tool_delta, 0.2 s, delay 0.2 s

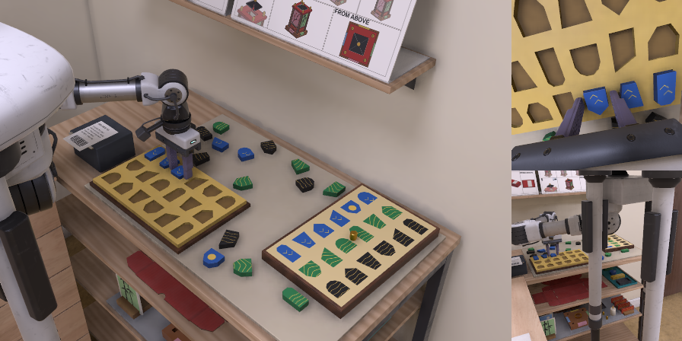R -177 878 1155, 0 100 0, -72 0 70, 44. Base. Camera 1722, 0 61 79, 100 -1 0

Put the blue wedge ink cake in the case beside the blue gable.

R499501488500500501501 B500500500
